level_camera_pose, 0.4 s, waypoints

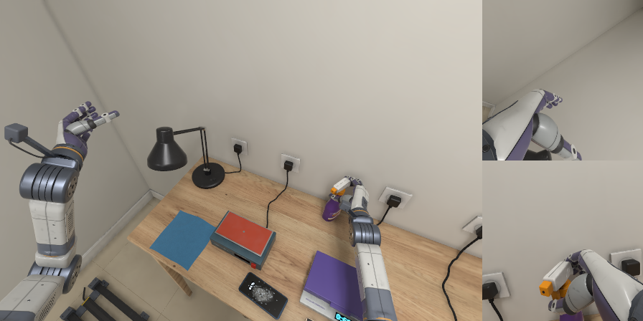R 319 709 531, -32 54 78, 74 -37 56, 70, tips 14 7 125, 21 92 126, 3 91 125, -12 89 122, -27 91 109. L -377 306 502, 52 -7 85, 85 -9 -52, 96, tips 15 12 123, 21 -106 124, 4 -106 125, -13 -107 122, -28 -104 102. Camera 1774, -5 71 70, 100 7 0
R580677383468554578574463556070t500500500i500500500m500500500r500500500l500500500 L406576376552493585585491448096t500500500i500500500m500500500r500500500l500500500

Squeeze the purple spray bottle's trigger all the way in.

R579676382466554577575467557081t500491500i500507500m500509500r500508500l500508497 L406576375
